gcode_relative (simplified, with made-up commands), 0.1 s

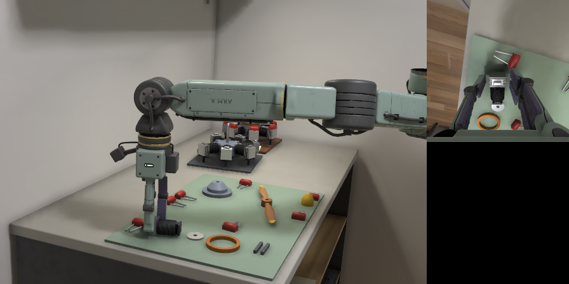R 726 435 41, 0 0 -100, 28 -96 0, 48. Base. Camera 260 1296 442, 36 -90 -24, -92 -38 5

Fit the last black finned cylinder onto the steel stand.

G91 G1 X0.0 Y0.0 Z0.0 A0.0 B0.0 C0.0 S18.9
